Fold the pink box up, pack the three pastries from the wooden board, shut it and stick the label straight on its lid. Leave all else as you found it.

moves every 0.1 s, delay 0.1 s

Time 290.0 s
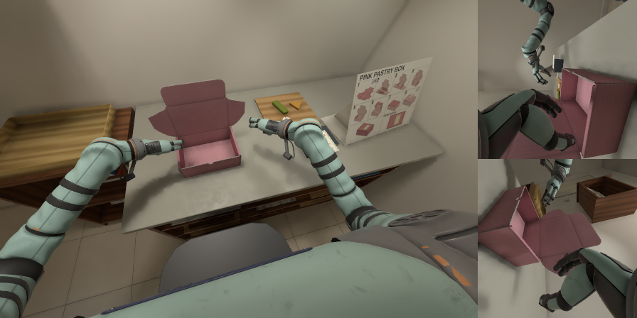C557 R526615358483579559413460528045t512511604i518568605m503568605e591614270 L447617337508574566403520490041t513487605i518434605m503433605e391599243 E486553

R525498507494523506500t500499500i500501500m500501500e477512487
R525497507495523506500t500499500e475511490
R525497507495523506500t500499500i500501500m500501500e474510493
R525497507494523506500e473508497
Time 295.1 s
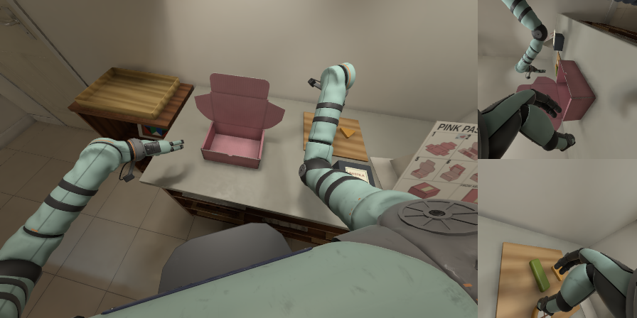C557 R597612377500600499588500548055t513506604i518573605m503573605e561603303 L446616337508574566403520490041t513487605i518434605m503433605e390599242 E486553

hold
hold
hold
hold
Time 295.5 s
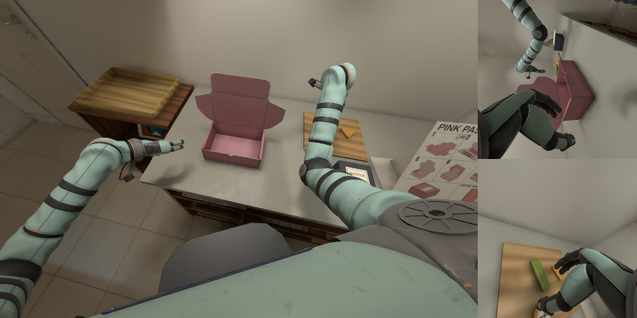C557 R597611377500600499588500548055t513506604i518573605m503573605e561603303 L447616336508574566403520490041t513487605i518434605m503433605e391599242 E486553

hold
R506502501500505500500
R513507504500510500500
R519511507500515500500
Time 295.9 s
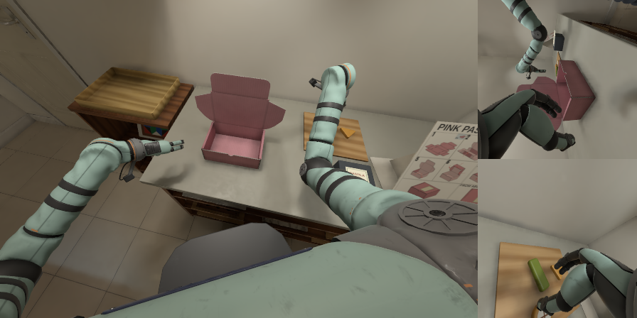C557 R599613378500600499590500543055t513505604i518573605m503573605e562602303 L447616336508574566403520490041t513487605i518434605m503433605e391599242 E486553

R524514508501520500500
R527516509501521499500
R526515509500520499500
R521511506500517500500
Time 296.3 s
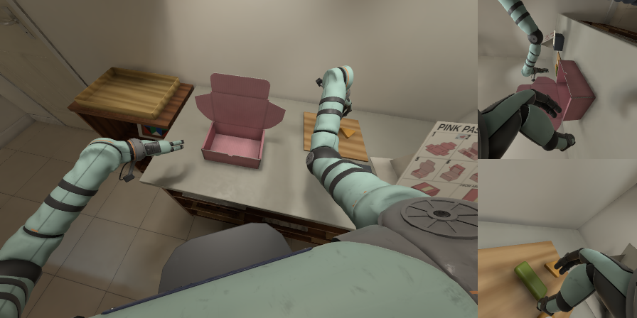C557 R610620382500600499599500515055t513505604i518573605m503573605e566596308 L447616336508574566403520490041t513487605i518434605m503433605e391599242 E486553

R515507504501513500500
R507503502501507499500
R502500499
hold
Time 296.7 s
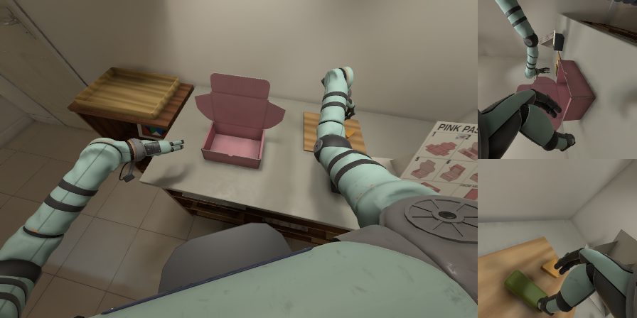C557 R615623384501600499600499499055t513505604i518573605m503573605e569589313 L447616336508574566403520490041t513487605i518434605m503433605e391599242 E486553

hold
R499507500501497501500
R499516500501494501500
R499522500500493500500
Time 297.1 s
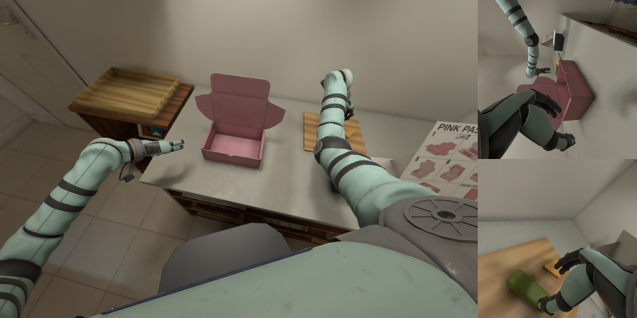C557 R615626384500600500600500502055t513505604i518573605m503573605e570590312 L447616336508574566403520490041t513487605i518434605m503433605e391599242 E486553

R499525500500493500500
R499524499501495501500
R499521499
R500518499501499500500
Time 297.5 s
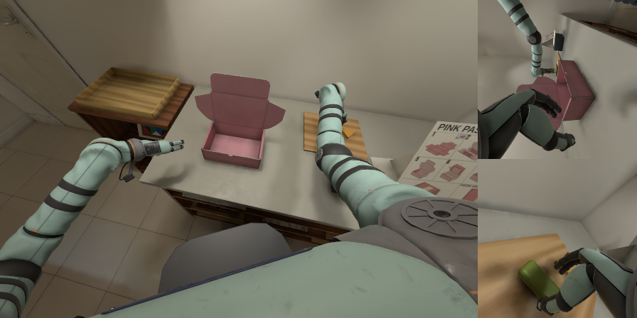C557 R615637385499600500599501511055t513505604i518573605m503573605e572594309 L447616336508574566403520490041t513487605i518434605m503433605e391599242 E486553

R500515498
R500508498
hold
hold
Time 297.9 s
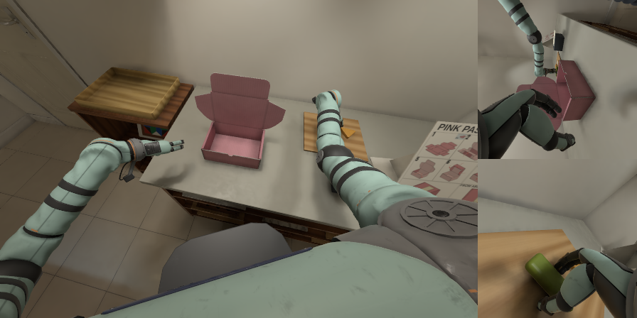C557 R615643384500600500599500511055t513505604i518573605m503573605e573594309 L447616336508574566403520490041t513487605i518434605m503433605e391599242 E486553

Rt500503500i500496500m501497500
Rt500505500i500494500m501495500
Rt500505500
Rt500505500i500495500m500495500
Rt500505500i500495500m500496500
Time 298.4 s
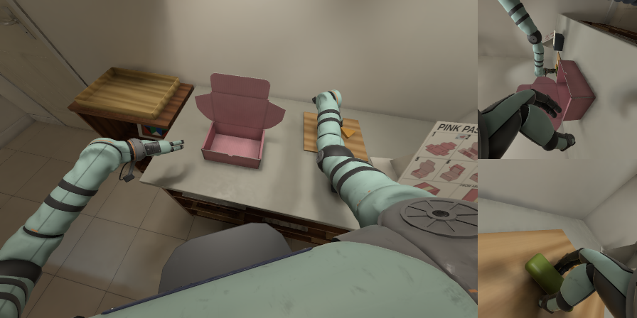C557 R615643385500600500599500511048t513509604i518568605m504569605e573594309 L447616336508574566403520490041t513487605i518434605m503433605e391599242 E486553

Rt500504500i500495500m500496500
Rt500504500i500496500m500496500
Rt500504500i500496500m500496500
Rt500504500i500496500m500496500
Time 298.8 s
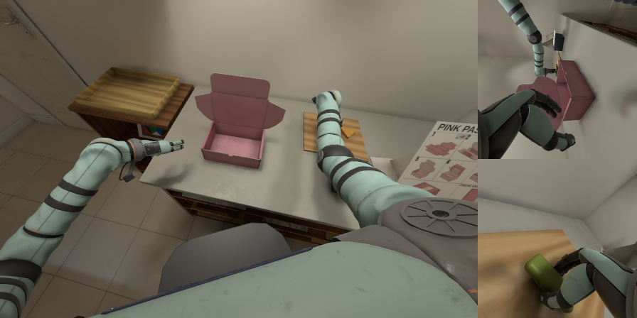C557 R615643385500600500599500511037t513514604i518562605m504564605e573594309 L447616336508574566403520490041t513487605i518434605m503433605e391599242 E486553

Rt500499500i500501500m500496500
Rm500496500
Rt500504500i499498500m500501500
Rt501510499i499494500m499500500
Rt501514498i499492499m500499500
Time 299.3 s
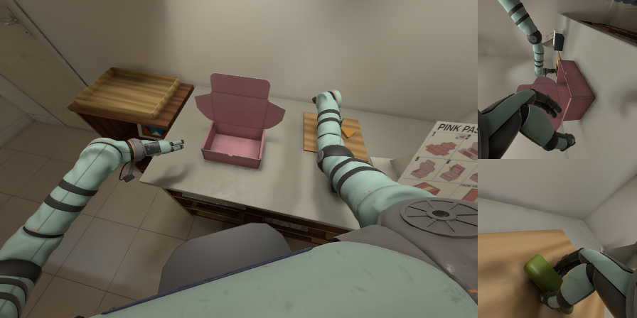C557 R615643385500600500599500511034t513514605i518562605m504560605e573594309 L447616336508574566403520490041t513487605i518434605m503433605e391599242 E486553

Rt501511498m500497499
Rt500511498i500491498m500495499
Rm500495499
hold
Rt501511498
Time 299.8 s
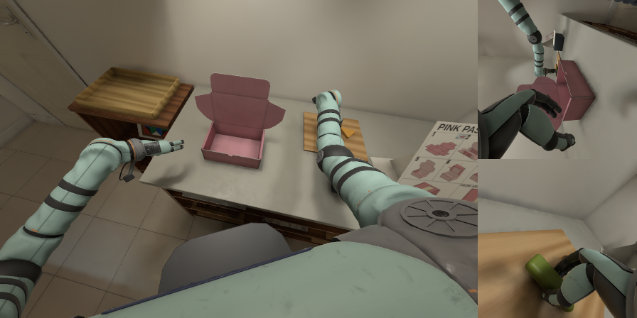C557 R615643385500600500599500511028t513518604i518559605m503559605e573594309 L447616336508574566403520490041t513487605i518434605m503433605e391599242 E486553

hold
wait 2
R499497498
hold
hold
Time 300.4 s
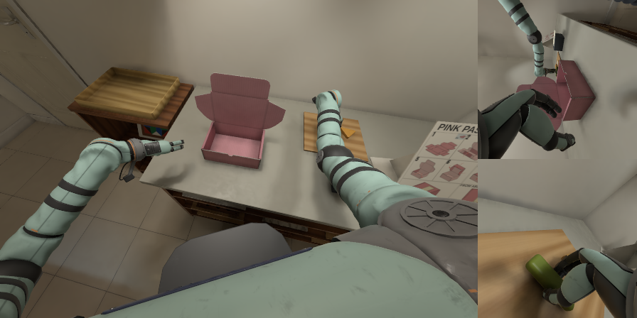C557 R615643384500600500599500511026t513520604i518558605m503558605e572594308 L447616336508574566403520490041t513487605i518434605m503433605e391599242 E486553

R500498499
hold
R500492499
R500481498
R498473498500499500500
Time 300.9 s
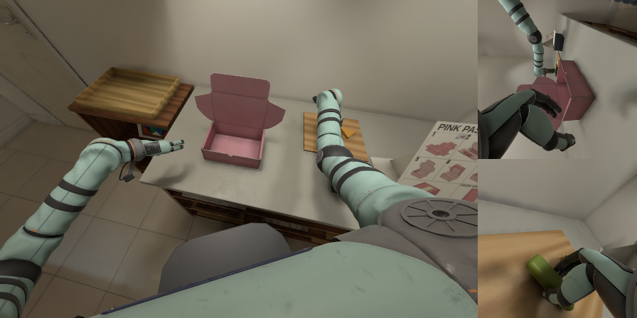C557 R615641384500600500599500511026t513520604i518558605m503558605e572594308 L447616336508574566403520490041t513487605i518434605m503433605e391599242 E486553

R496471497500497500500e498502499
R489476493500492500500
R480486487500485500500
R473493483500480500500
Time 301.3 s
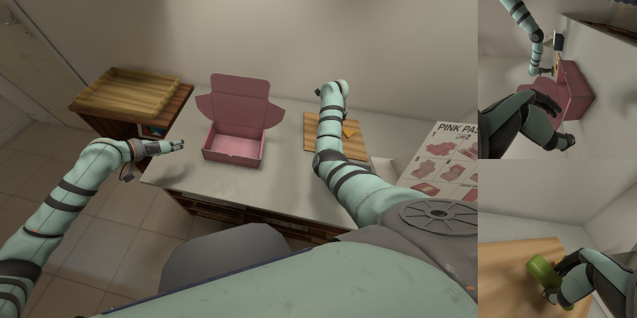C557 R611630382499600501598500521026t513520604i518558605m503558605e570597306 L447616336508574566403520490041t513487605i518434605m503433605e391599242 E486553

R469495480500477500500
R468495478500476500500
R469495477499476500500e497521471
R470494477499476500500e507518471
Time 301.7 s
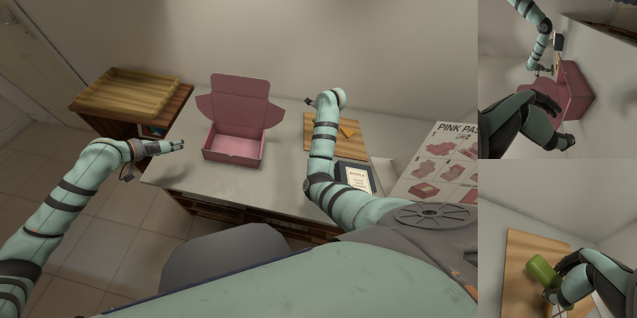C557 R598628374500600501585499553026t513520604i518558605m503558605e565610294 L447616336508574566403520490041t513487605i518434605m503433605e391599242 E486553

R470494477500475500500e514515471
R469494476499475501500e513512473
R468493476499475501500e506510477
R468492478499476501500e507508480
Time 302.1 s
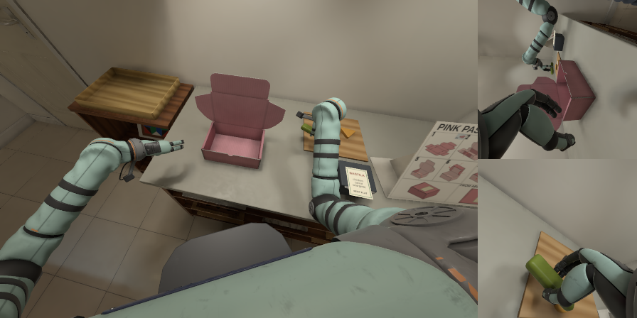C557 R584626364501600501559499581026t513520604i518558605m503558605e569617281 L447616337508574566403520490041t513487605i518434605m503433605e391599242 E486553

R466493479499476501500e512505483
R465493480499475501500e509504485
R465493481500475501500e503503489
R464492484500476501500t500509498m500497499e499502493
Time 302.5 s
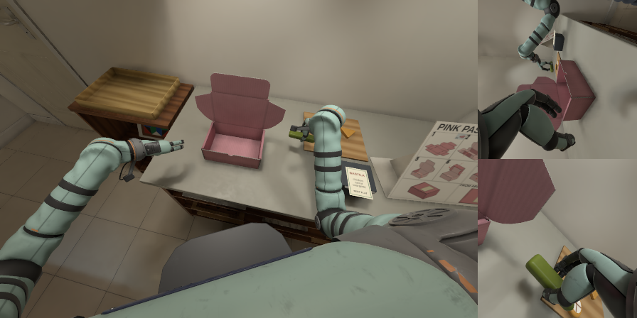C557 R569623355501600501525499597026t513520604i518558605m503558605e573620272 L447616337508574566403520490041t513487605i518434605m503433605e391599242 E486553

R462492486499476501500
R460493488499475501500
R459494490500475501500
R458494493500475501500
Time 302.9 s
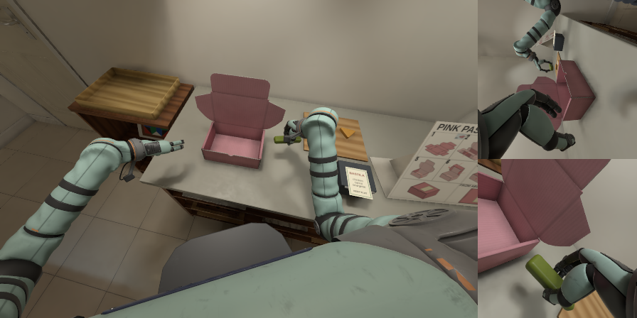C557 R552620350500600501488499599026t512520604i518558605m503558605e572620270 L447616337508574566403520490041t513487605i518434605m503433605e391599242 E486553

R457494496499476501500
R457494498499476501500
R456495501500475501500
R455496504500475501500
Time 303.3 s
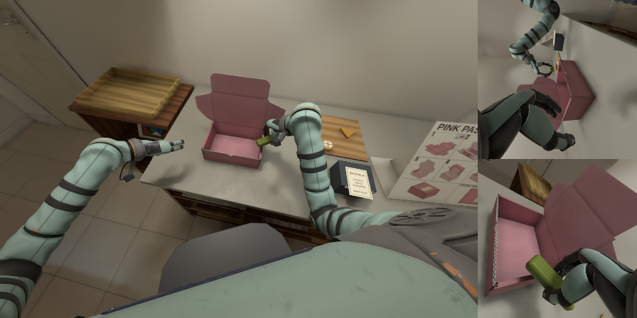C557 R532618349500600500453500588026t512520604i518558605m503558605e569619275 L447616337508574566403520490041t513487605i518434605m503433605e391599242 E486553

R454497507500476501500
R455497510500476501500
R456497512500476501500e488484530
R462498512500479501500e493483529
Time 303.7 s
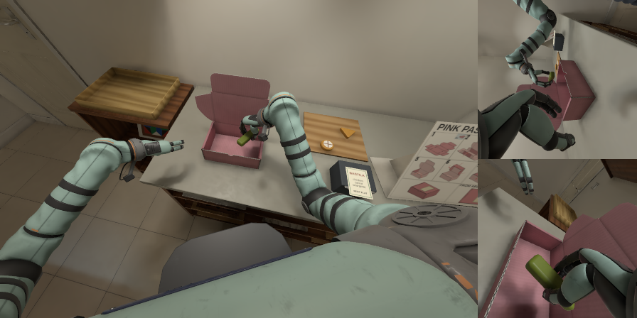C557 R512618352500600500424500565026t512520604i518558605m503558605e564615286 L447616337508574566403520490041t513487605i518434605m503433605e391599242 E486553

R471499510500484501500e493485523
R482498506500490501500
R492498502501495501500
hold
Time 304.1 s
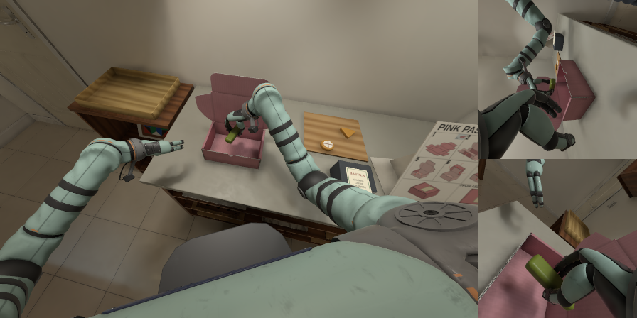C557 R501618356500600500412500547026t512520604i518558605m503558605e561609295 L447616336508574566403520490041t513487605i518434605m503433605e391599242 E486553

hold
hold
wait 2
R501499500
hold
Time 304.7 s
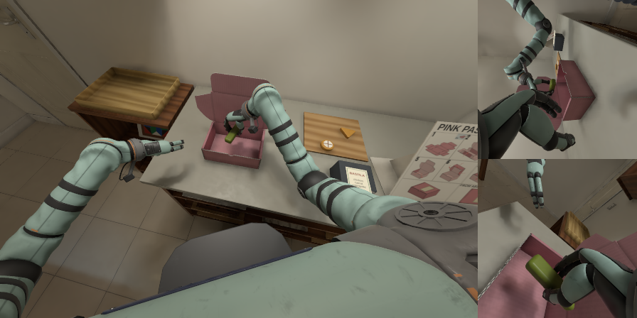C557 R501618356499600501411499547026t512520604i518558605m503558605e561609296 L447616336508574566403520490041t513487605i518434605m503433605e391599242 E486553

hold
hold
R501511499
R501525500
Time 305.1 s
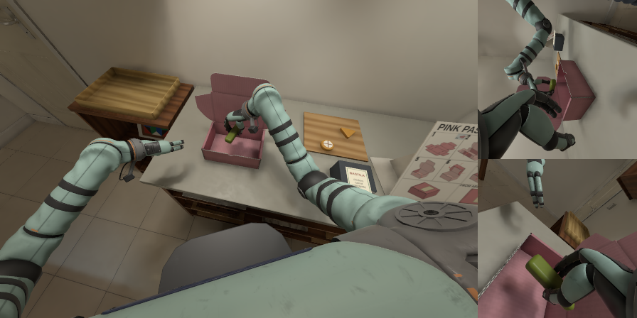C557 R501619357499600501411499546026t512520604i518558605m503558605e561609296 L447616336508574566403520490041t513487605i518434605m503433605e391599242 E486553

R502535501499501499500
R501538501
R501535500
R501527499
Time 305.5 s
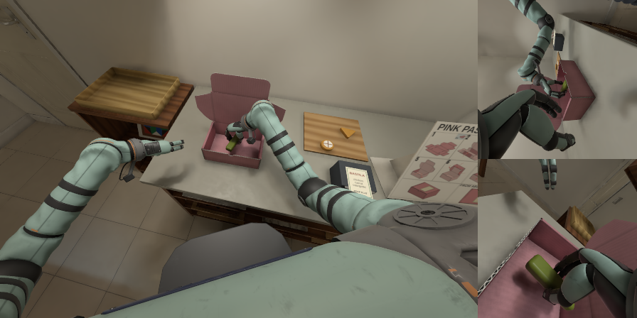C557 R501635357500600499412501547026t512520604i518558605m503558605e561612291 L447616336508574566403520490041t513487605i518434605m503433605e391599242 E486553

R501522499e507501498
R501517499t501506499i500495499m500498499e508500500
R501509499t500502500i500498500m500499500
R501502499t500499500i500501500m500501500
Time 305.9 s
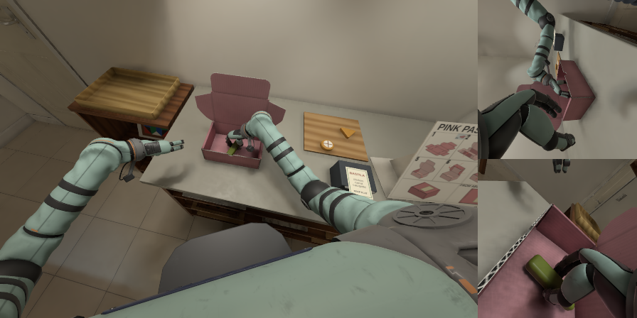C557 R502644357501600499412501547026t512520604i518558605m503558605e563613289 L447616336508574566403520490041t513487605i518434605m503433605e391599242 E486553

Rt500499500i500501500
Rt500499500i500502500m500502500
Rt500498500i500502500m500503500
Rt500495500i500506500m500506500
Rt501492500i500507500m500507500
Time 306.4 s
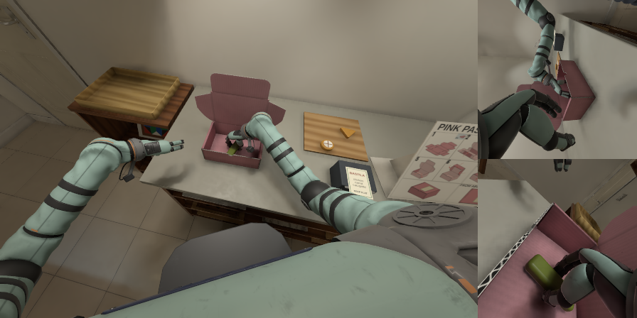C557 R502645357500600500412500547033t512516605i518561605m503562605e563613289 L447616336508574566403520490041t513487605i518434605m503433605e391599242 E486553

Rt501495500
hold
hold
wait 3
R500487499
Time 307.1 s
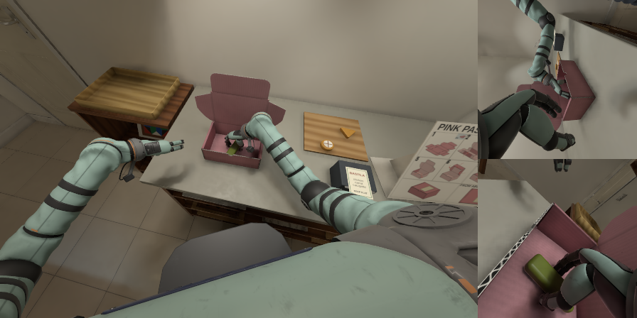C557 R502645357500600500412500547044t513511605i518567605m503568605e563613289 L447616336508574566403520490041t513487605i518434605m503433605e391599242 E486553

R500474499
R501463499
R501455499t500499500i500501500m500501500
R505454499
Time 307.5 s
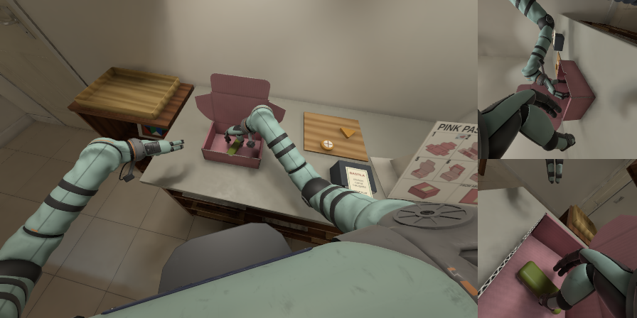C557 R501637357500600500412500547044t513511605i518568605m503568605e564611292 L447616336508574566403520490041t513487605i518434605m503433605e391599242 E486553

R511457498500499500500t500498500i500502500m500502500
R527473496500498500500i500502500e517494504
R543490493499497500500t500498500i500503500m500502500e528501493
R553498491499496500500t500497500m500502500e535502487
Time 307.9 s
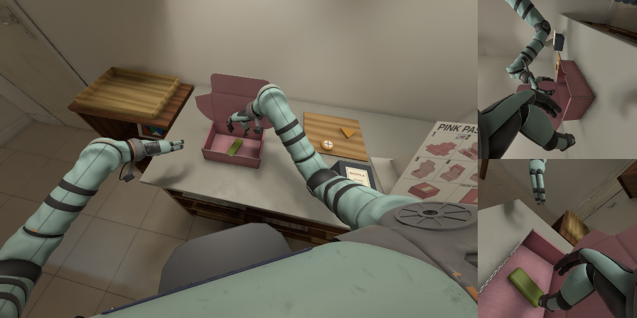C557 R508619356500600500411500546048t513509605i518569605m503569605e569607296 L447616336508574566403520490041t513487605i518434605m503433605e391599242 E486553

R557501490499497500500i500502500m500502500e538501483
R558502491t500497500i500503500m500503500e538499482
R557502492t500497500m500503500e535498481
R556501493t500497500i500503500m500503500e532496481
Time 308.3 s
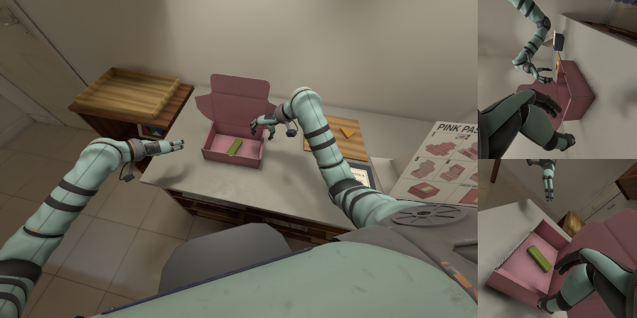C557 R528619353500600500410500543052t513507605i518572605m503571605e585608289 L447616337508574567403520490041t513487605i518434605m503433605e391599242 E486553

R556501495t500497500m500503500e530494482
R557502497500502499500t500496500i500503500m500503500e527494483
R556502498500504499500i500503500m500503500e523494484
R556502501500505500500t500496500i500504500m500504500e520493487
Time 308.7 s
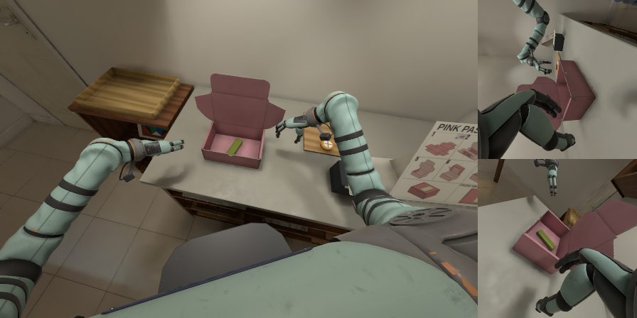C557 R556620350500600500410500544060t513503605i518575605m503576605e598606280 L447616337508574566403520490041t513487605i518434605m503433605e391599242 E486553

R555502504500506500500e516492491
R555503507499508499500t500496500i500504500m500504500e513492495
R554503509500509499500e510492498
R553503510500510499500t500496500i500504500m500504500e508493501
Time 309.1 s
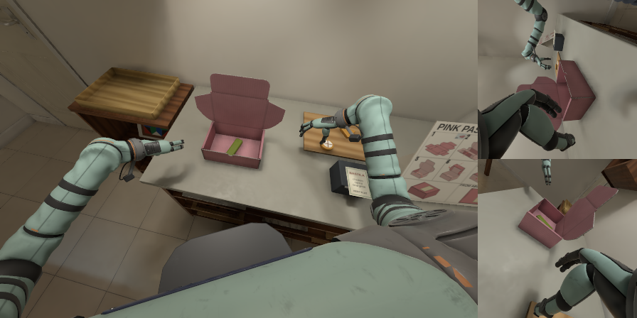C557 R581621352499600499415500552069t513499605i518580606m503580605e605603275 L447616337508574567403520490041t513487605i518434605m503433605e391599242 E486553

R551503510500511499500e506492504
R542502509500510499500t500498500i500502500m500503500e505493504
R530500506500508499500e503495504
R516499503500505498500
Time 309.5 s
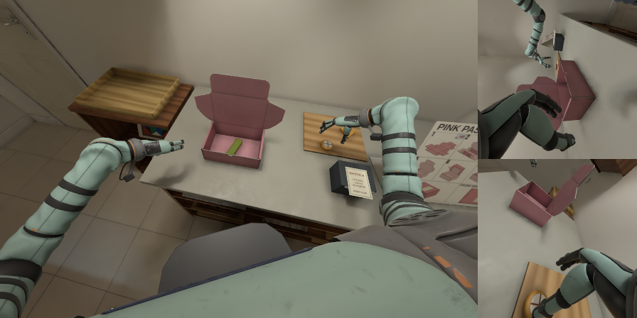C557 R600623356499600499422499563077t513495605i518584605m503583605e609600276 L447616337508574566403520490041t513487605i518434605m503433605e391599242 E486553

hold
hold
R499499499
R499500499
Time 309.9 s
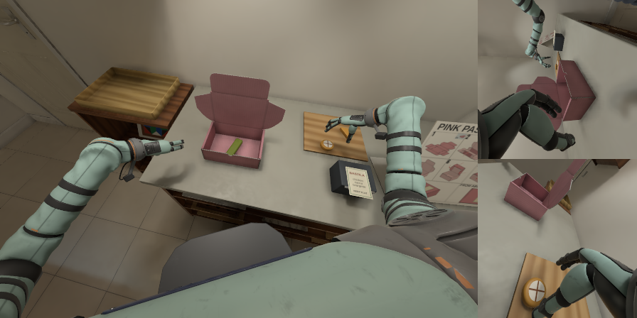C557 R607623357500600499426501567078t513494605i518584605m503585605e609599277 L447616337508574566403520490041t513487605i518434605m503433605e391599242 E486553

R499507501501500500500
R499516503
R498523503
R498526503
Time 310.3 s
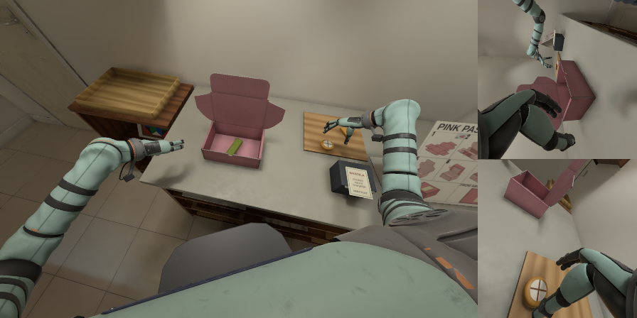C557 R606627358500600500426500567078t513494605i518584605m503585605e607600277 L447616337508574566403520490041t513487605i518434605m503433605e390599242 E486553

R498524503
R499521501501500500500
R500518499
R499515499
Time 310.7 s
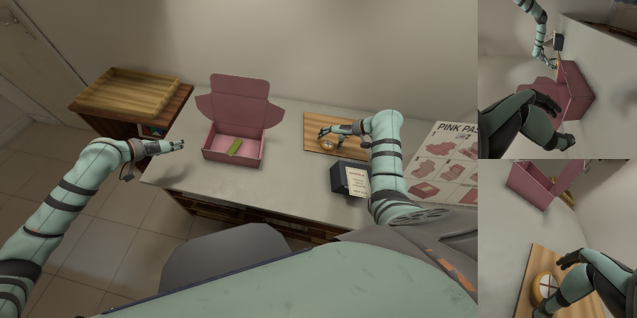C557 R606639360500600500426500567078t513494605i518584605m503585605e603603278 L447616337508574566403520490041t513487605i518434605m503433605e391599242 E486553

R499508499
hold
hold
R500498499t500502500i500497500m500497500
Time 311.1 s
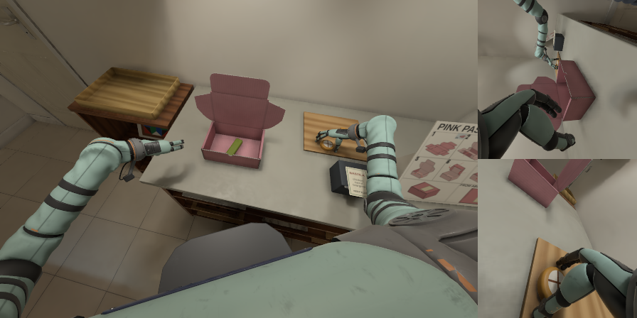C557 R606643360500600500426500567078t513494605i518584605m503585605e602605278 L447616337508574566403520490041t513487605i518434605m503433605e391599242 E486553

Rt500504500i500495500m500495500
Rt500504500m500495500
Rt500503500i500496500m500495500
Rt500503500i500496500m500495500
Rt500503500i500496500m500495500
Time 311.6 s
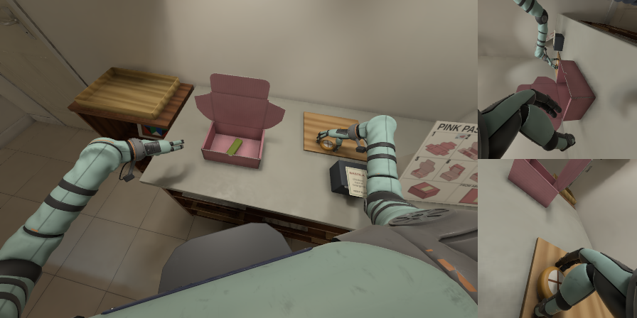C557 R606643360500600500426500567068t513499605i518579606m503579605e602605278 L447616337508574566403520490041t513487605i518434605m503433605e391599242 E486553

Rt500503500i500496500m500495500
Rt500503500i500496500m500495500
Rt500503500i500496500m500495500
Rt500503500i500496500m500495500
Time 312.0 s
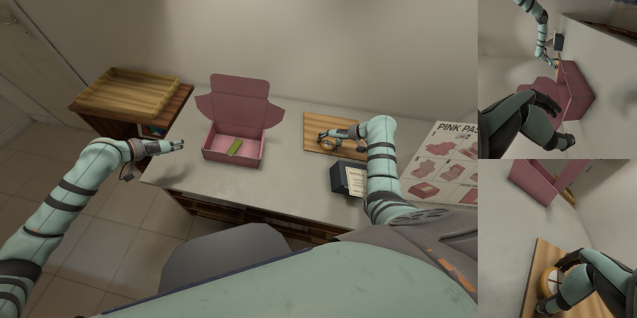C557 R606643360500600501426500567058t513502605i518574606m503573605e602605278 L447616337508574566403520490041t513487605i518434605m503433605e391599242 E486553

Rt500500499i500496500m501500500
Rt500498500i500496500m500501500
Ri500495500
Rt500505500i500499500m500498500
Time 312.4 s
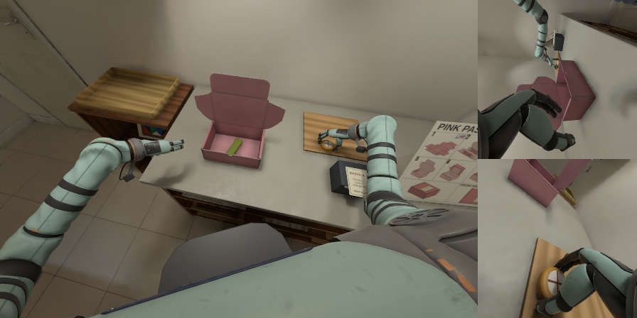C557 R606643360500600501426500567056t513502605i518569606m504571605e602605278 L447616337508574566403520490041t513487605i518434605m503433605e391599242 E486553

Rt500511500i500498500m500497500
Rt501515500i500496500m500495500
Rt500512500i500494499
Ri499492499m500495499
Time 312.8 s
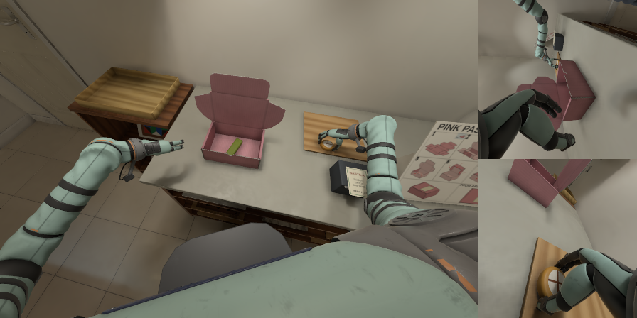C557 R606643360500600501426500567052t513505605i518569606m503571605e602605278 L447616337508574566403520490041t513487605i518434605m503433605e391599242 E486553

hold
hold
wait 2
R499498498
hold
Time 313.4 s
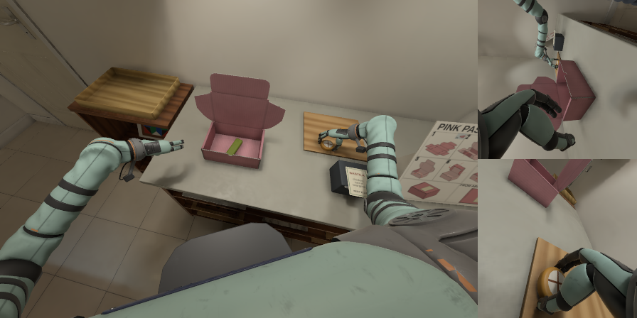C557 R606643360500600500426500567051t513505605i517568605m503570605e602605278 L447616337508574566403520490041t513487605i518434605m503433605e391599242 E486553

R499497499
hold
hold
R500487499
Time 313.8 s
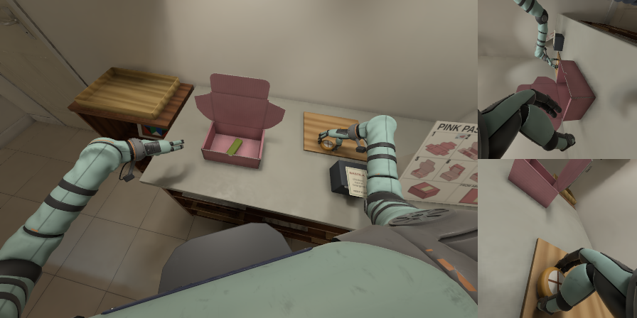C557 R606643360500600500426500567051t513505605i517568605m503570605e602605277 L447616337508574566403520490041t513487605i518434605m503433605e391599242 E486553

R499476499e504496501
R496471498500501500500e504496501
R491472497500502500500
R476478495500505500500
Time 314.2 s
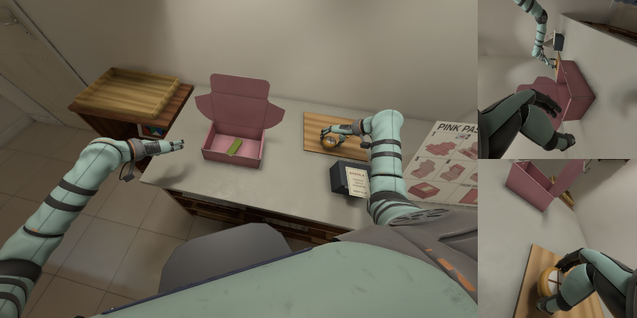C557 R605635360500600501427500568051t513505605i517568605m503570605e604603277 L447616337508574566402520490041t513487605i518434605m503433605e390599242 E486553

R461485493500509500500
R453488491500512501500e487515487
R450489488500513501500e483517488
R449490487500513501500e483515490
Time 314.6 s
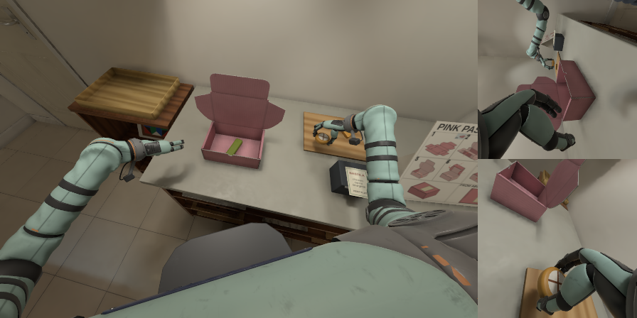C557 R593629358501600501434500575051t513505605i517568605m503570605e601607272 L447616337508574566402520490041t513487605i518434605m503433605e390599242 E486553

R449490486500513501500e482514493
R450489486500514501500e479513497
R449490488500514501500e475512502
R448490491500513501500e470511507
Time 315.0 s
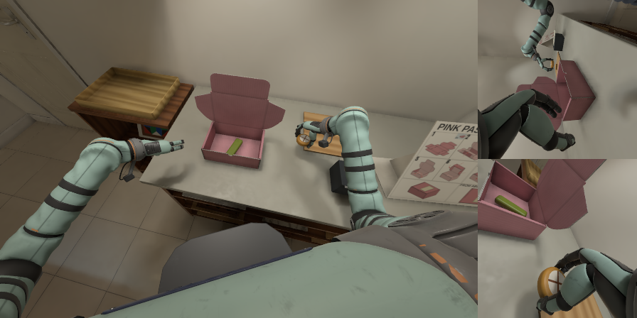C557 R570625352501600501451500587051t513505605i517568605m503570605e593614269 L447616337508574566403520490041t513487605i518434605m503433605e391599242 E486553

R448490493500513501500e465509510
R448491495500513501500e461508513
R448492498500512500500e457506515
R449493501500511500500e457502516
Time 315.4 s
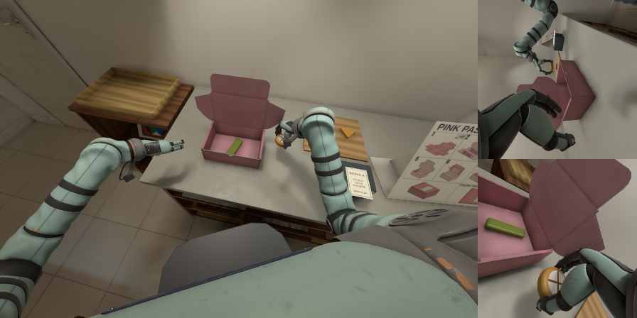C557 R544621349500600501473499596051t513505605i517568605m503570605e578618273 L447616337508574566403520490041t513487605i518434605m503433605e391599242 E486553

R448493504500511501500e468495521
R448494506500511501500e479489529
R448496508500511500500e482484533
R449497510500510500500e480481534
